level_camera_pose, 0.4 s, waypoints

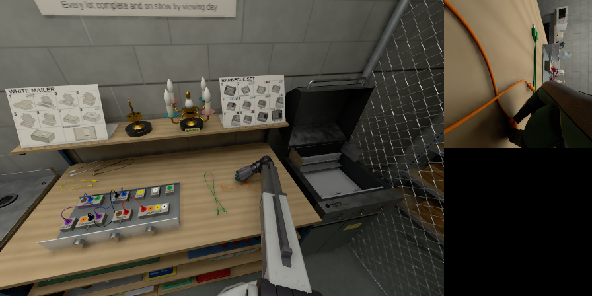R 107 813 720, -43 73 52, -75 2 -66, 0, tips 14 40 123, 16 63 122, 6 33 75, -8 30 67, -17 30 60. Base. Camera 825, 0 61 79, 100 0 0
R527703430457573552425502434000t500500500i500500500m500500500r500500500l500500500 B500500500

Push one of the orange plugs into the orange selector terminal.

Rt500499500i500501500m500500499r500499498l500500498
